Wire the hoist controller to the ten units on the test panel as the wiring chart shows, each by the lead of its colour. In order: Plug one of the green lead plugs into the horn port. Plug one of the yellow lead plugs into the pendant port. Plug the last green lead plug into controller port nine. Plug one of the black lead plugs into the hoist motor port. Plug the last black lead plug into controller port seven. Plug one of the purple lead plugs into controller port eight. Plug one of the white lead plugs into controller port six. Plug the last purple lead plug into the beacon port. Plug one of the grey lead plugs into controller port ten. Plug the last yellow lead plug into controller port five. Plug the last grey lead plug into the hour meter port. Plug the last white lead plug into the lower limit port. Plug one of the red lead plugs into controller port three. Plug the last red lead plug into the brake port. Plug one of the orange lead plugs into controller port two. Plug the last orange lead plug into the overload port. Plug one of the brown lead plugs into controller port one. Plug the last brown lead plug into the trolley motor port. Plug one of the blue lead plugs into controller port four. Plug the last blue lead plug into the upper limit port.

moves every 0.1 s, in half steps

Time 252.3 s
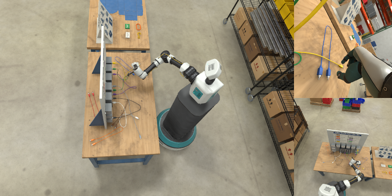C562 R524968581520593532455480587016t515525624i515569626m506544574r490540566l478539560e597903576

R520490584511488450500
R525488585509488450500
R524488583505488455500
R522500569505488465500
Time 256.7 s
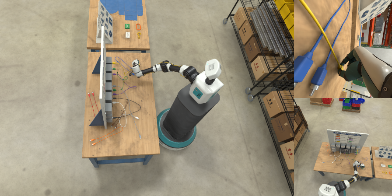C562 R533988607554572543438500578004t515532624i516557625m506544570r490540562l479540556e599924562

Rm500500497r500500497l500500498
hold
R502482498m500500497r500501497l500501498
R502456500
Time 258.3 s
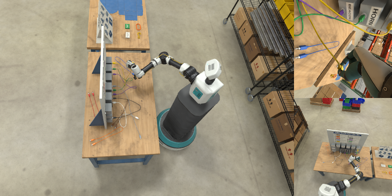C562 R514944577531551580406530518004t515532624i516557625m507545563r490543556l478542551e592902572

R479476438497452480500
R479482438497452482500
R477486439495452482500
R477492439495450482500
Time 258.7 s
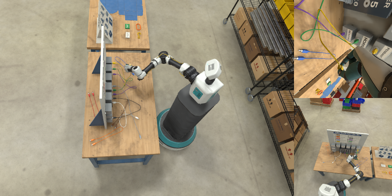C562 R508940566512550586410541488004t515532624i516557625m507545563r490543556l478542551e590901571

R477496441496450484500
R475498443496450486500
R476502445494450487500
R476504445496450488500
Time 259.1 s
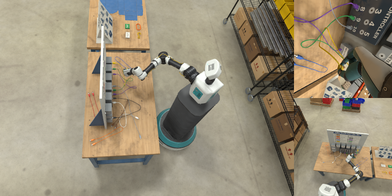C562 R502940554486552584425550457004t515532624i516557625m507545563r490543556l478542551e590901571

R476504445497450490500
R476510447495450491500
R476510449495448491500
R479514451497448492500
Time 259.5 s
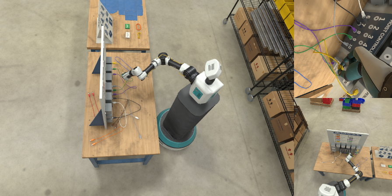C562 R496942542461557573450553432004t515532624i516557625m507545563r490543556l478542551e589903569

R481516450497448494500
R483520450495448495500
R485524454493448497500
R488526457494450499500
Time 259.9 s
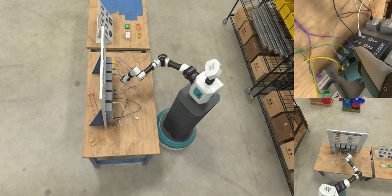C562 R490948530438561549485552416004t515532624i516557625m507545563r490543556l478542551e589907567

R485524464496456499500t503515496i502487496
R474518472496468501500
R463510481498480500500
R458504488
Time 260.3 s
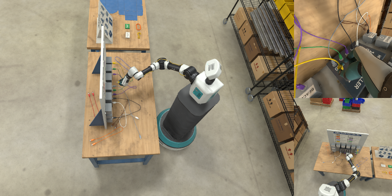C562 R484952524428562531506550414004t515533624i516558626m507545563r490543556l478542551e587914560

R469498492500498500500
R487496494
hold
R502494502
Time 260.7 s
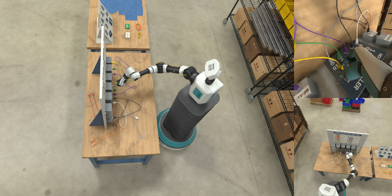C562 R480953522428563530507550414004t515533624i516558626m507545563r490543556l478542551e585918553

hold
R502496500
hold
Ri502485494
hold
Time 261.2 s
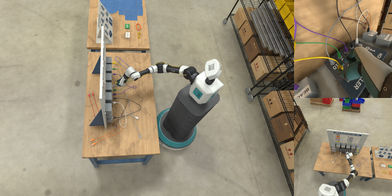C562 R479953523428562531507550414004t515533624i516557626m507545563r490543556l478542551e585918553

R504498499
hold
hold
hold
R498494500t501514496
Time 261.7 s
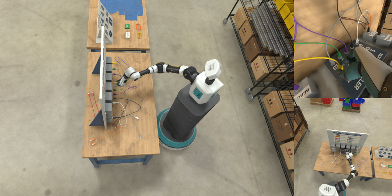C562 R480953523428562531507550414004t516533624i516557626m507545563r490543556l478542551e585918553

R492494499500498500500
R490494499
R490496499500498500500
R492496499
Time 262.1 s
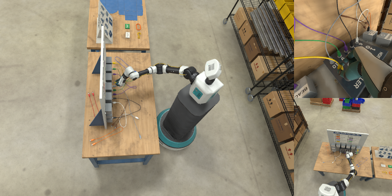C562 R477953523428563529508550414004t515532624i516557625m507545563r490543556l478542551e583919550

R494496499
R496496499
R496496499
R494496499
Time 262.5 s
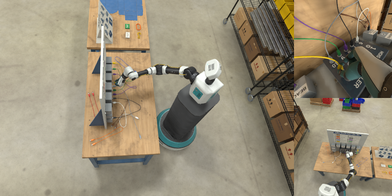C562 R475953523428563530508550414004t515532624i516557625m507545563r490543556l478542551e582919548

R494494499
hold
hold
hold
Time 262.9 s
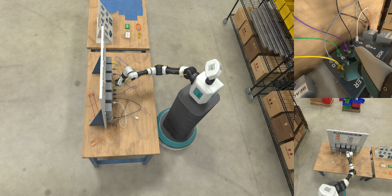C562 R475953523428563530508550414004t516532624i516557625m507545563r490543556l478542551e581919547

R492496501t501523491i504478491m500500501r500500501l501500501
R488496504t504534483i507468482
R486494504t504535483i507467482
R484494502t503534483i507465480r499501499
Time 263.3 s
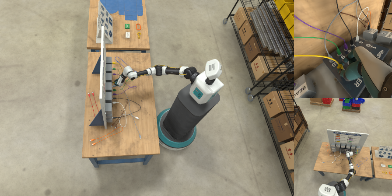C562 R474953523428563529508550414002t516534624i516557626m507545563r490543557l479542551e581919545

R480492503t503534484m500500499
R479492505
R481494507
R481492507
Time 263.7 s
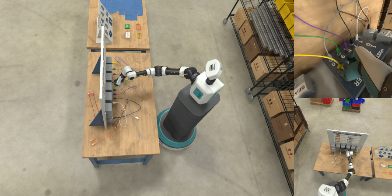C562 R473952523429564529509549413002t516534624i517557626m507545563r489543556l478542551e579919543

hold
R483494507
R488494504
R496496503
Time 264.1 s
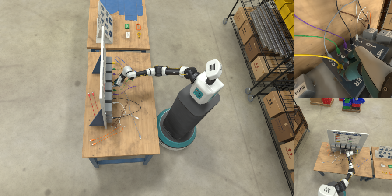C562 R473952523428563529509549414002t516534624i517557626m507545563r489543556l478542551e579919543

R502498502
R508498499
hold
hold
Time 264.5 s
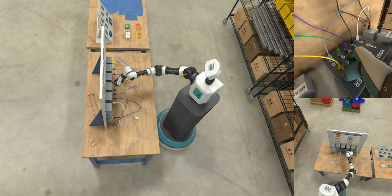C562 R473953523428563529508550414002t515534624i516557626m507545562r489543556l478542551e581919546

hold
Rt502518493i503481492
Rt501500500i500499500
Rt500498500i500502500
Rt500496500i500504500
Rt500491500i499510499m500500502r500499502l500499502
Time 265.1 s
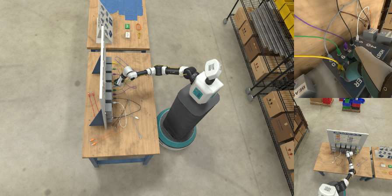C562 R473953523428563530508550414007t514531624i516560626m507545562r489543556l478542551e581919546

Ri499510499m500497504r500498505l500500503
Rt500496500i499506500m500500505r500499504l500499504
R504496499m500499507r501497504
Rt500501500m499500506r501498504l501498504
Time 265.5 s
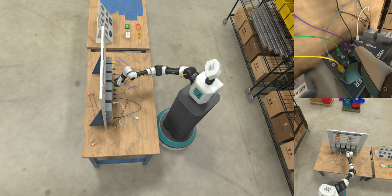C562 R474953523428563530508550414018t514524624i515569625m507544568r490541561l478541555e581919546

Rm499500505
Rr500500502l501499503
Rm500500502r500500502
Ri500499500l500500501
R514488498r499501501
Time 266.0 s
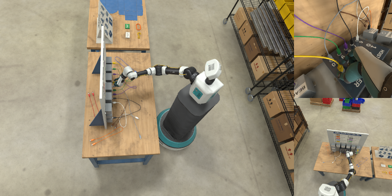C562 R474953523428563530508550414017t515525624i515569626m506543573r491539566l479539559e581919546

R531478493
R549468489
R558468485500500498500
R565480472495504493500
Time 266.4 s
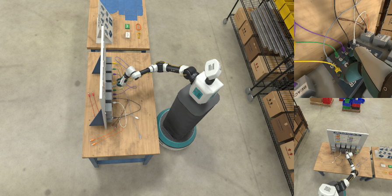C562 R480949522428562530508550414016t515525624i515569626m506543574r490540566l479539559e585915556

R569500447486514486500
R564522428477522479500
R557538419470524476500
R551548420468526476500
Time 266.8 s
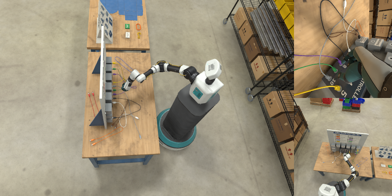C562 R494951510439573529503539408016t515525624i515569626m506543574r490540566l479539559e588919556

R547552420469526478500
R544548427471524480500
R540544431473522480500
R536538440477520483500
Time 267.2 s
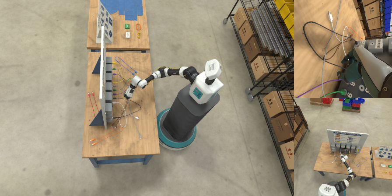C562 R505964492458589519488516402016t515525624i515569626m506543574r490540566l479539559e592931547

R529532449482516486500
R521522465488512490500
R510508484
R503498495498502498500
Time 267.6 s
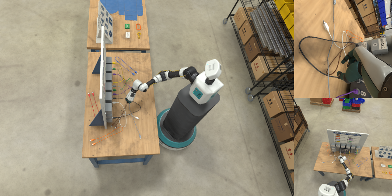C562 R510969484466593515480508402016t515525624i515569626m506543574r490540566l479539559e595936541

R502496500
hold
B502504500
B508514500
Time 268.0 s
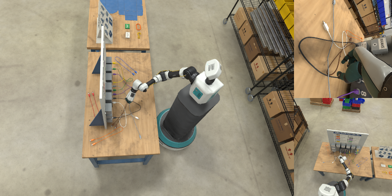C562 R510969484467593514480507402016t515525624i515569626m506543574r490540566l479539559e595936541

B516527500
B520534500
B519530501
B512518501
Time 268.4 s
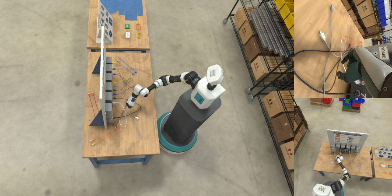C562 R512969471466593514480508402016t515525624i515569626m506543574r490540566l479539559e597936526

hold
hold
hold
hold
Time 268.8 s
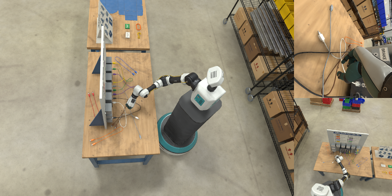C562 R511969470467593514480507402016t515525624i515569626m506543574r490540566l479539559e597935526

R504494487
hold
hold
hold
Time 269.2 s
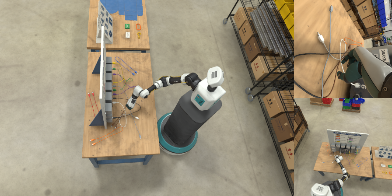C562 R512969467467593514480508402016t515525624i515569626m506543574r490540566l479539559e597936525

hold
hold
R509498480493508495500
R519500461484518488500
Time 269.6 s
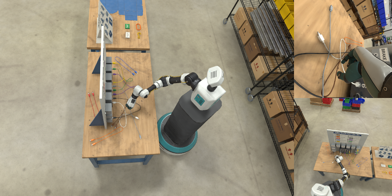C562 R512969467468594513479506403016t515525624i515569626m506543574r490540566l479539559e597936524

R524502446477526481500
R528502439475528479500
R529504435473530478500
R531504433472532476500
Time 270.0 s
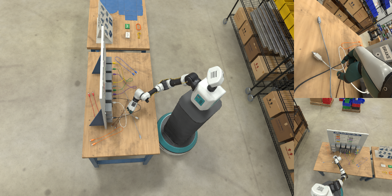C562 R517971456482598503462495407016t515525624i515569626m506543574r490540566l479539559e600941517

R530504431470534474500
R530502431470534474500
R531502433472532474500
R531504435472530474500
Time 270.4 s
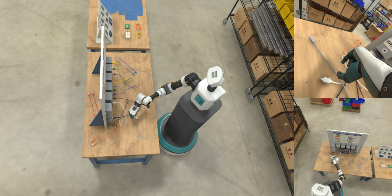C562 R525972439501598481437486424016t515525624i515569626m506543574r490540566l479539559e605946507

R531504435472530472500
R531504433472532472500
R531502433472532472500
R531502435472530472500
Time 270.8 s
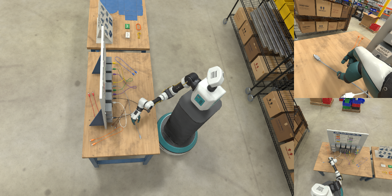C562 R531973424514590460419487443016t515525624i515569626m506543574r490540566l479539559e611950498

R531502437474530471500
R532502439474528471500
R530508443476526475500
R524516454479522479500
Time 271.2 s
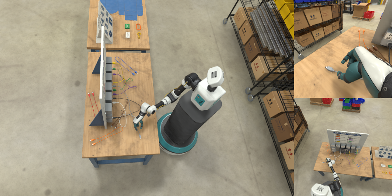C562 R537974411521577440407496463016t515525624i515569626m506543574r490540566l479539559e619953488

R516530471486514486500
R508542489
R504530497
hold
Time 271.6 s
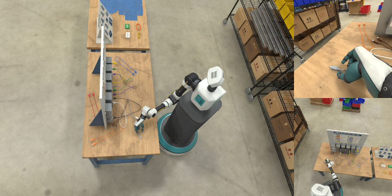C562 R539981407522572434405500469016t515525624i515569626m506543574r490540566l479539559e622953486

hold
hold
R505504493
R506510485
R507514479
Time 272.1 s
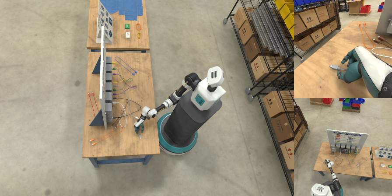C562 R539983405522572434405500469016t515525624i515569626m506543574r490540566l479539559e622953485

R507514479
R505514481
R506512483
R506510485
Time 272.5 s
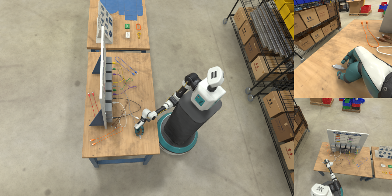C562 R540986401522572434405500469016t515525624i515569626m506543574r490540566l479539559e623953481

R505510489
R503504493
hold
hold
Rt500504500i500494500
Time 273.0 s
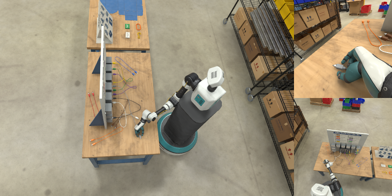C562 R541988400522572434405500469016t515525624i515569626m506543574r490540566l479539559e623953480

R502496500
Rt500504500i500493500
Rt500504500i501493500
Rt500504500i501493499
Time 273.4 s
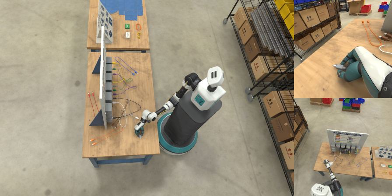C562 R541988400522572434405500469009t515529624i515562626m506543574r490540566l479539559e623953480

Rt500504500i501493499
Rt501500500i500498499
Rt501505499i501493498r500500499
Rt501511497i502489496m500500497r500500497l500500497
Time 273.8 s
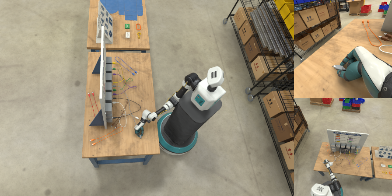C562 R541988400522572434405500469005t515530625i516557625m506543574r490540566l479539559e623953480

Rt501515495i502486495l501500497
Rm500500497r500500497
Ri502486495m500500497r500500497l501501498
Rm500500497l501500498
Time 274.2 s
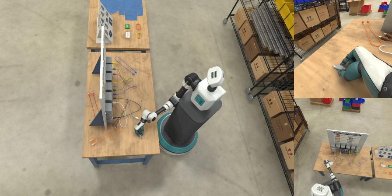C562 R541988400522572434405500469003t515532624i516557625m506543570r490540562l479540556e623953480

Rm500500497r500500497l500500498
Rm500500497r500501497l500500498
hold
Rm500500497r500501498l500501498
R502492500
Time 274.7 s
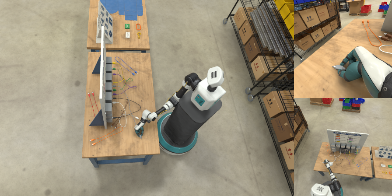C562 R541988400522572434405500469004t515532624i516556625m506544565r490541558l478540553e623953480

R502468500
R501442504m500501498r500501499l500501499
R488426518502506502500
R475422536504512501500
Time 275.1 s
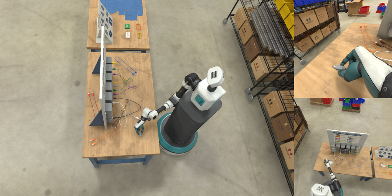C562 R539978401520572434405500470004t515532624i516556625m506545563r490542557l478541552e623953480

R465422554504516501500r500501499
R461422564505520503500
R460424572507522505500
R460426574507524505500
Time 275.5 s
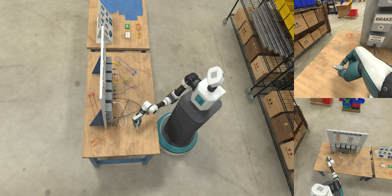C562 R530961417508576435401498486004t515532624i516556625m506545563r490542556l478542551e618952487

R465430576507526505500
R467432578507528507500
R467436582507532507500
R468440585507534507500
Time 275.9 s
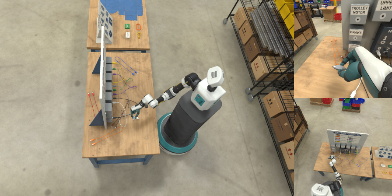C562 R521948434491579439400494508004t515532624i516556625m506545563r490542556l478542551e612951498

R469446589507534509500
R471452591509534509500
R473458593509536509500
R473460593509538509500
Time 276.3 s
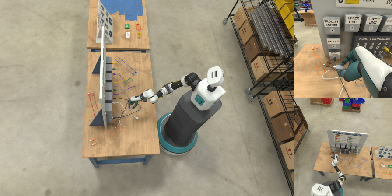C562 R514939454471581449406487532004t515532624i516556625m506545563r490542556l478542551e607947510

R474464597509540509500
R476466598510540511500
R478468598510540511500
R480470598512540510500
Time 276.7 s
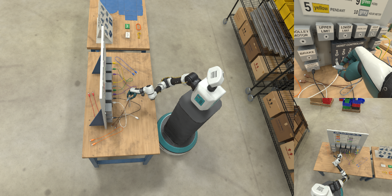C562 R508932475453581465420478556004t515532624i516556625m506545563r490542556l478542551e603940524

R480472598512542510500
R480472598510542513500
R480474600510540513500
R482474600510540513500
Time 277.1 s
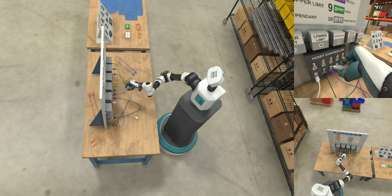C562 R503927498439578487442467575004t515532624i516556625m506545563r490542556l478542551e600931536

R484474599510540515500
R486472599510540515500
R486472599510540515500
R488472599510540515500
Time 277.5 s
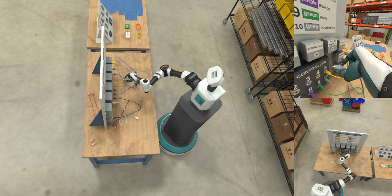C562 R499922520430571511470457585004t515532624i516556625m506545563r490542556l478542551e597920546

R490474598511538517500
R486474595511536517500
R470482569508526511500
R453494537503514506500
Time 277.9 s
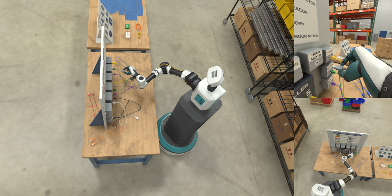C562 R495918537428563529492451586004t515532624i516556625m506545563r490542556l478542551e594914549

R441504513
R439508499
R443506494
R450504493
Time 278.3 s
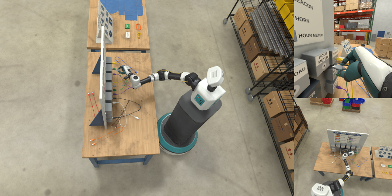C562 R481919539429563531494450587004t515532624i516556625m506545563r490542556l478542551e589923535

R471500494
R491498493
R501496496
hold
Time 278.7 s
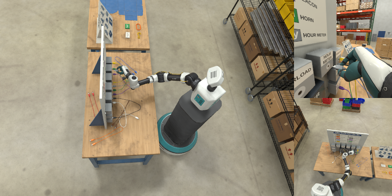C562 R479920539428563531494450586004t515532624i516556625m506545563r490542556l478542551e587924530

hold
hold
hold
hold
